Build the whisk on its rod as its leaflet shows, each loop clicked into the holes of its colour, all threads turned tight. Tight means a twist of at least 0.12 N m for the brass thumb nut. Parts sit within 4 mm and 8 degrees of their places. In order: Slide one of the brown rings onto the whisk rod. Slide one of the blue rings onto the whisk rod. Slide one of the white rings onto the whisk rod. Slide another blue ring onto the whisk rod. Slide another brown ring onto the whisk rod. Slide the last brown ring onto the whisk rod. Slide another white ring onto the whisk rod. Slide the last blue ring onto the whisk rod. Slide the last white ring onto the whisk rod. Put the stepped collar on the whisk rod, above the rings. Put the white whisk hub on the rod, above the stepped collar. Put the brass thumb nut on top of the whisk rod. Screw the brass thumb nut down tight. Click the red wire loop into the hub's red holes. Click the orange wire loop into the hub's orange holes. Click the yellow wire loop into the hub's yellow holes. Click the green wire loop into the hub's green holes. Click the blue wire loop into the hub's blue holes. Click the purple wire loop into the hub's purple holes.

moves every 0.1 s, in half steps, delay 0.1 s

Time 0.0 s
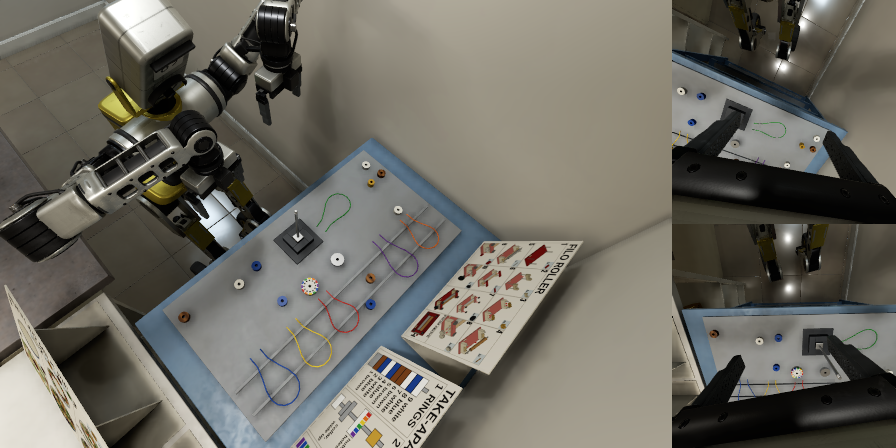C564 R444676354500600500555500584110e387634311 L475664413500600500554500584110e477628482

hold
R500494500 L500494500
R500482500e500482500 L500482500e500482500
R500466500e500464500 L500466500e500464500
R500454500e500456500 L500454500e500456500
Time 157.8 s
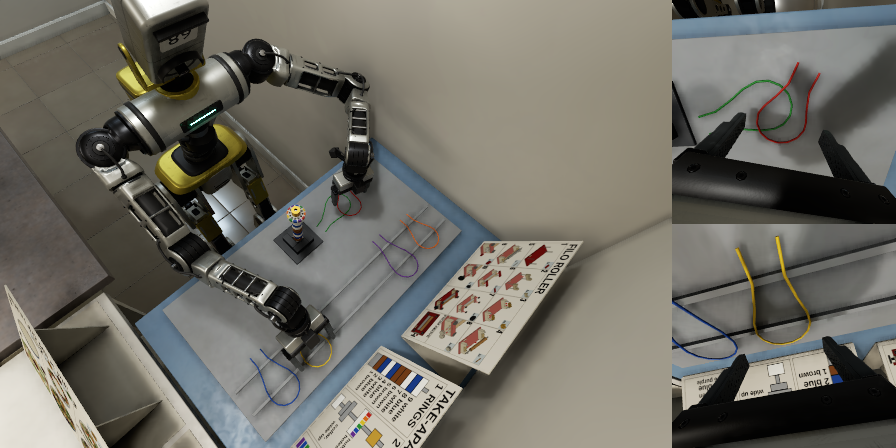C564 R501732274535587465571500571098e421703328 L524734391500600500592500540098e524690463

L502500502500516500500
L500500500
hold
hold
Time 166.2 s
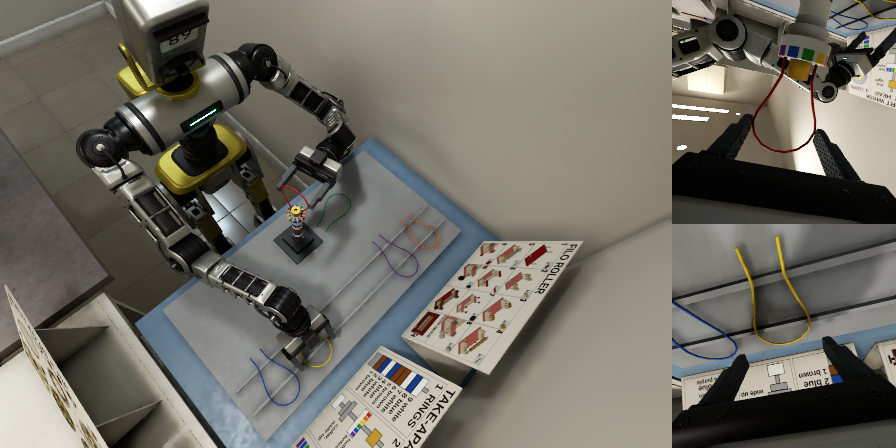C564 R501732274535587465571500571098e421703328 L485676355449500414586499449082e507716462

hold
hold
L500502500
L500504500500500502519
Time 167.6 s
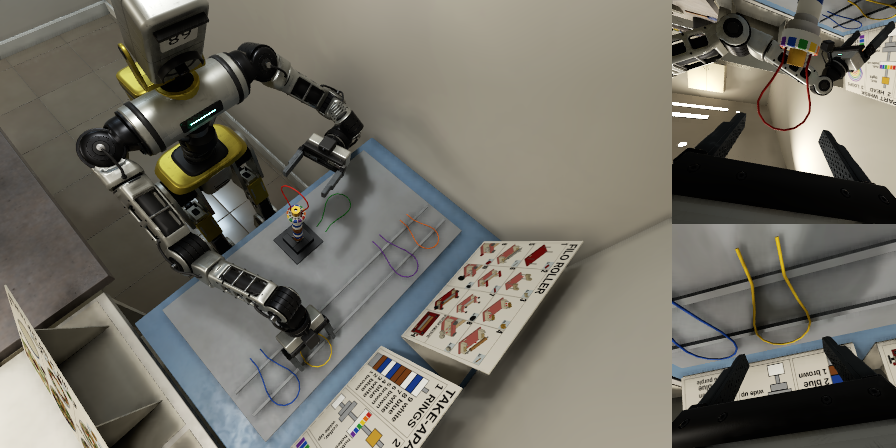C564 R501732274535587465571500571098e421703328 L493672365450501413587501450098e508713471

L594528478518482501500
L602540459520478502500
L603544455522476502500
L603542455524476503500
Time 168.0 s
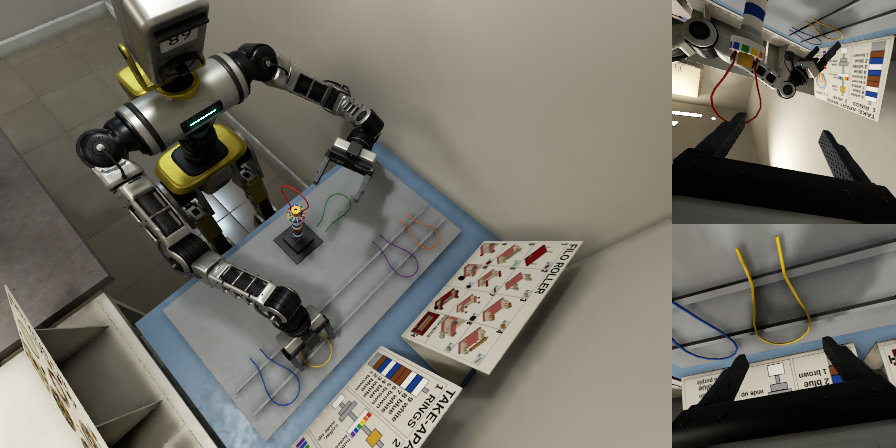C564 R501732274535587465571500571098e421703328 L515680358464514408593508465098e513708468

L600542456524476503500
L600544456522476502500
L602544457522474502500
L603546461524472503500
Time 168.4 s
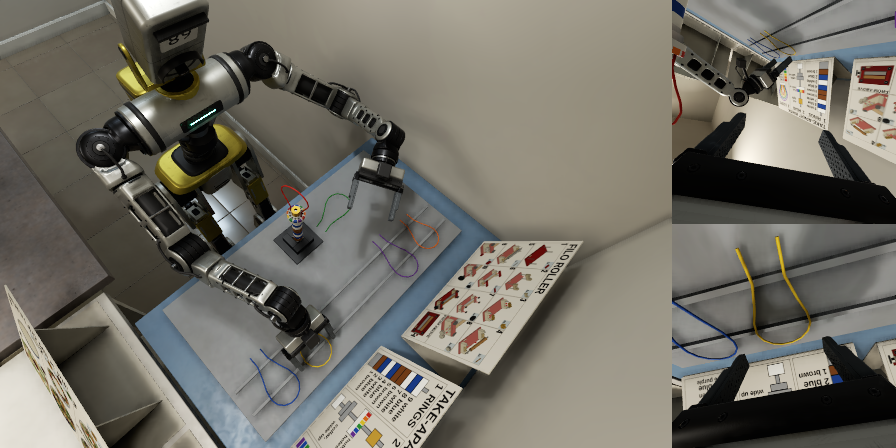C564 R501732274535587464571500571098e421703328 L537689349480529406598515484098e518703458

L603550465526472503500e521466455
L603558475530468502500
L602564487534462503500
L597570505538458503500
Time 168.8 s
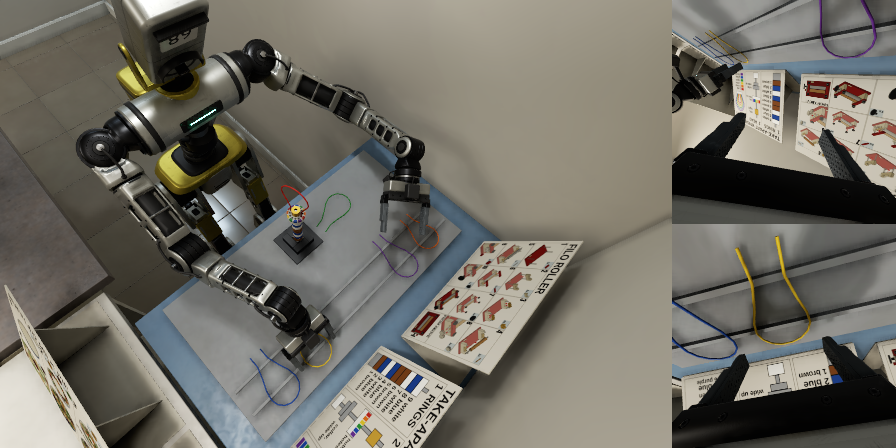C564 R501732274535587464571500571098e421703328 L560702343501549413598518511098e522696449

L588576519540456504500
L579578534542456504500
L569576544542456504500
L557574552542456502500
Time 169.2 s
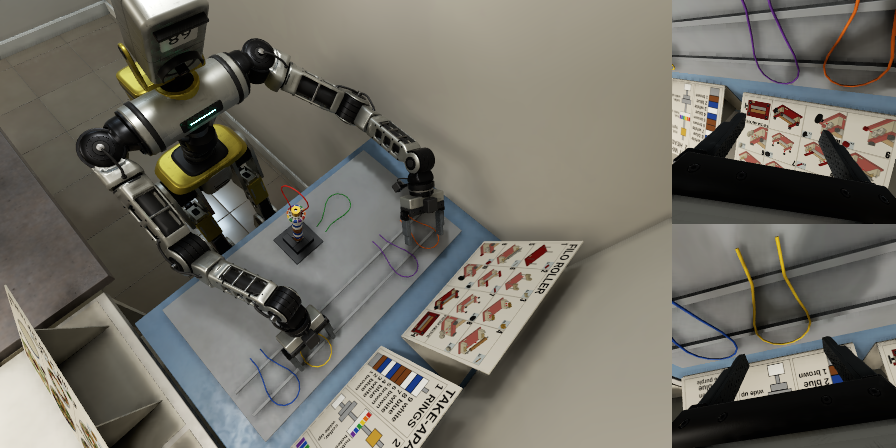C564 R501732274535587465571500571098e421703328 L578718350524574437587512547098e523691442

L548570556540458504500
L536556546532466502500
L524538533522476500500
L511518518512488500500
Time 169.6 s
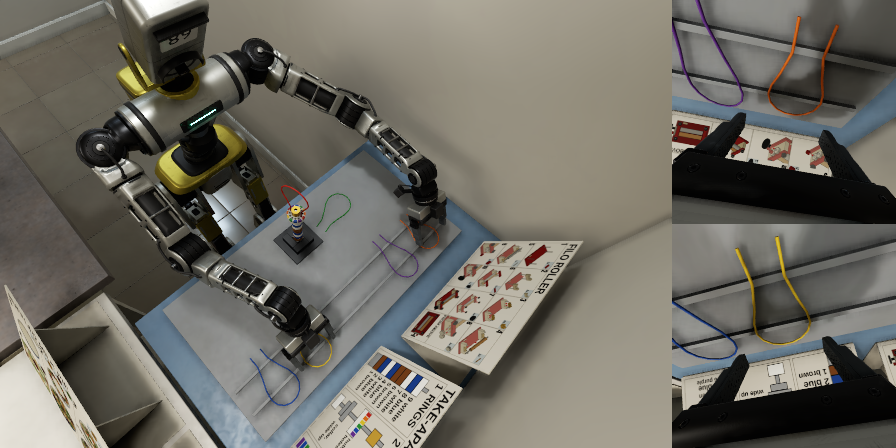C564 R501732274535587465571500571098e421703328 L586731360535586464572499569098e523689437

hold
hold
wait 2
L503520493498500502500
L509536485
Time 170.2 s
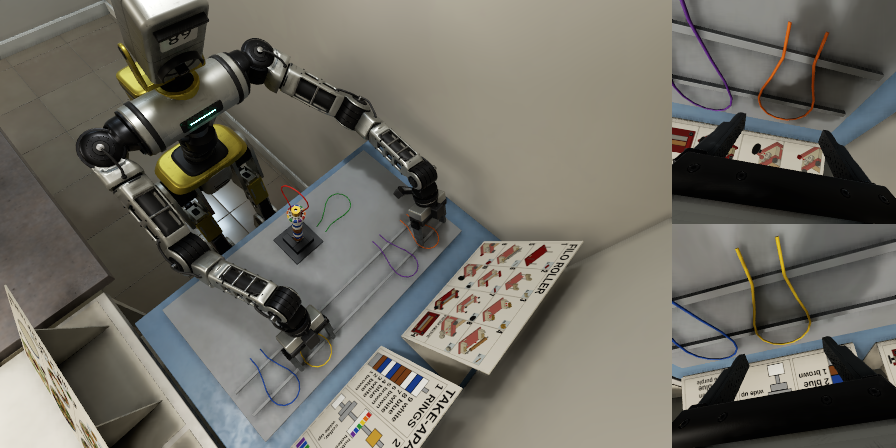C564 R501732274535587465571500571098e421703328 L587732360536587466571498570098e522689435

L511540484498498500500
L511534486498498500500
L505528495
L500518498498500500500
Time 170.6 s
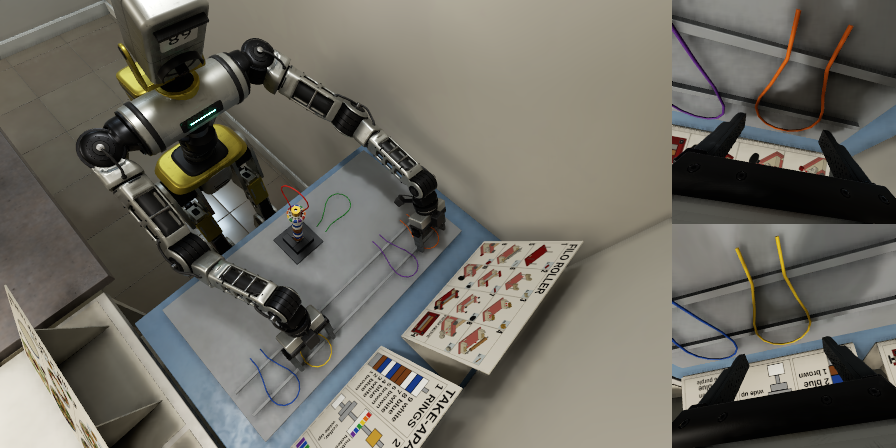C564 R501732274535587465571500571098e421703328 L589740357535587465570500571098e520690429

L500512502
L500504500
hold
L500500500500500500460
